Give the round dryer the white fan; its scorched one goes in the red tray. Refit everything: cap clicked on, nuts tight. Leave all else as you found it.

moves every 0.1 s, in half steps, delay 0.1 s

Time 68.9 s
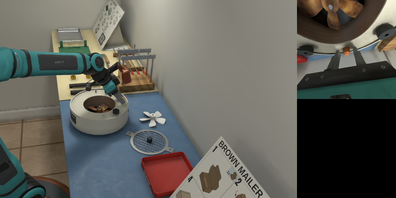C532 R481688541555581517470500595040

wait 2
R498476499
R492454498
R468444490
R437454480499500504500
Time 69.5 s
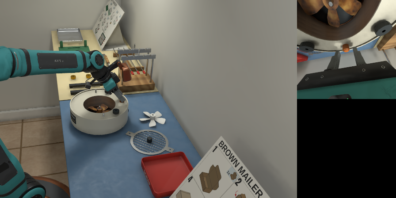C532 R480682541555581517470500595040

R407474470
R391492465498500506503
R398518465498498506500
R415538471498498508500
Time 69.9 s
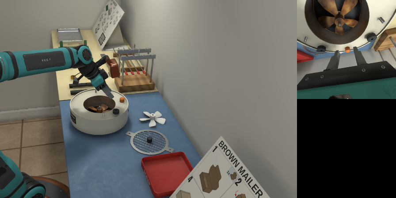C532 R464680535553583517470500595043

R445554482
R471556493
R488544498
R496524499
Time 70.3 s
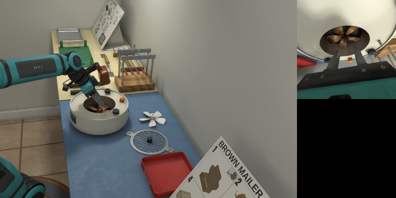C532 R457689533551584517469500595043

hold
hold
hold
R499512502
R498524499
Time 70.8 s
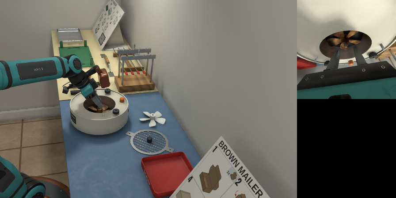C532 R457690533551584517469500595043

R498536499
R498536499
R498530499
R497518501
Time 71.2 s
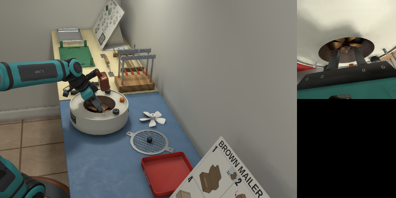C532 R457696533551584517469500595043

R498508499
hold
hold
R498500499500500500472
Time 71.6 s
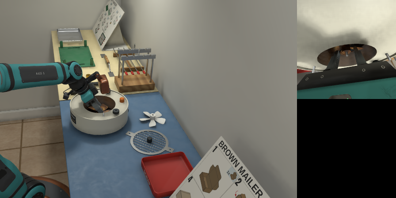C532 R457697533551584517469500595043

hold
hold
hold
hold
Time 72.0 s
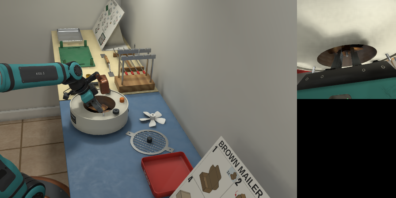C532 R457697533551584517469500595025

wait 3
R500478500
R500458500
R498440499
R498434499
R498432499
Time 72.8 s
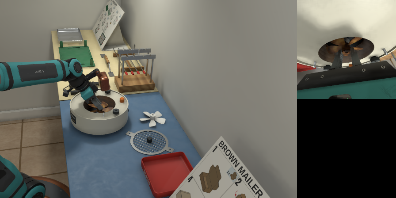C532 R457691533551584517469500595025

R504434495
R526442471500502500500
R555454442500504500500
R579470414500508500500
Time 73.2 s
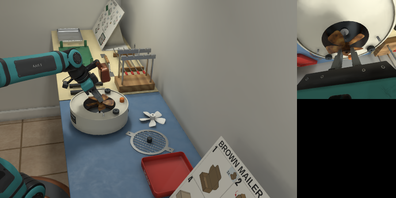C532 R459681531551585517469500595025

R591482399501512498500
R593490395499514497500
R595494395499514498500
R595496395499514498500
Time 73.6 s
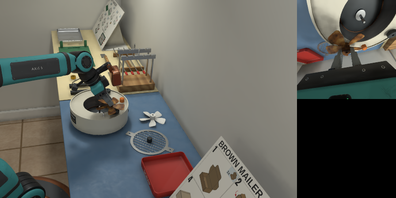C532 R474678515551585514475499597025

R597496394499514498500
R599498392499514498500
R601498389498512498500
R603500388498512498500
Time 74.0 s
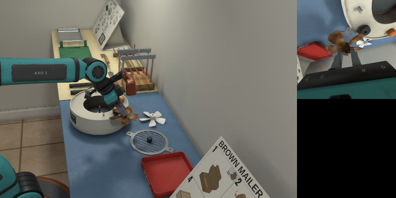C532 R490678497552585510482499598025

R603500386498512500500
R604502385498512500500
R604504386498514500500
R601510386498514498500
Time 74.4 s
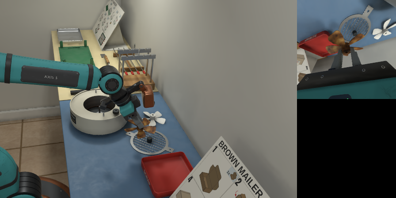C532 R507678479553585507488499599025

R601518387498516498500
R598532388498516498500
R596548394498514500500
R576566413498512500500
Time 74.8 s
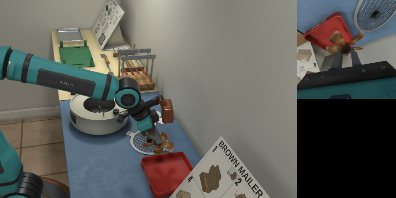C532 R524681460553585503497499600025

R554576439498510500500
R528566466498508498500
R512542484
R502518496
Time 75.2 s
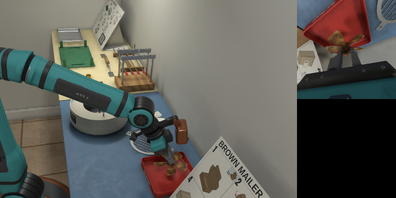C532 R533693450553585499502500600025

hold
hold
hold
R498518500
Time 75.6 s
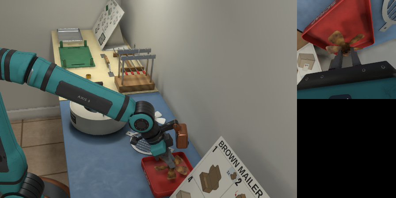C532 R534694450554584499503500600025

R496538498
R496552498
R496550498
R496534500
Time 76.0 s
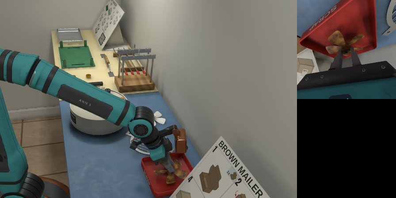C532 R533702450554584499502500600025

R496522500500500500517
hold
hold
R498500500
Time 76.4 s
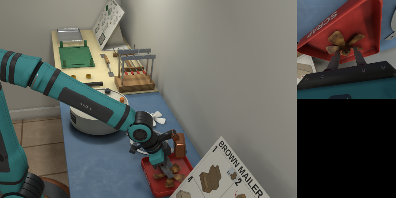C532 R533705450554584499502500600042

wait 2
R500468500
R498442506
R493430536500494500500
R488442574500486500500
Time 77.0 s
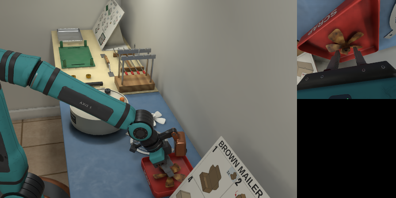C532 R533700450554584499502500600042

R484460612500466498500
R481476636500448498500
R477486647502438498500
R474492650502436498500
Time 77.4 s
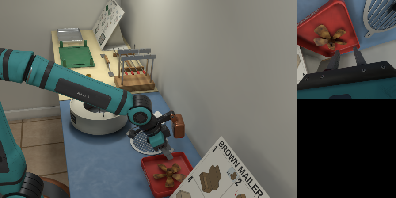C532 R531693468553584509483501598042

R474494650502440498500
R475496650503444499500
R474498650503446499500
R472498650503446499500
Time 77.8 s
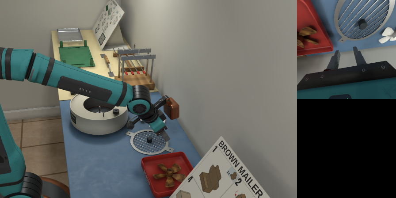C532 R527693493548584526451501587042

R472500649503442499500
R471502649503438500500
R472508647503438500500
R473512644503442500500
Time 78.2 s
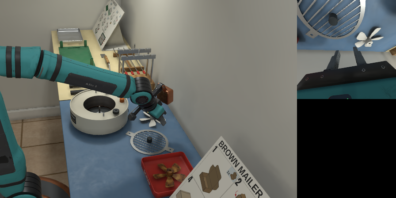C532 R523693518537584540426501567042

R476520623503454500500
R481526596503468501500
R487522557
R494514526
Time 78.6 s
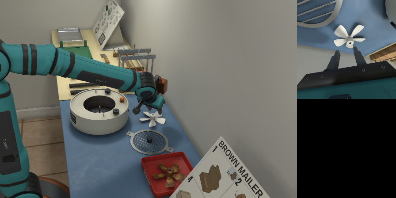C532 R519697537526583549411501546042

hold
hold
hold
hold
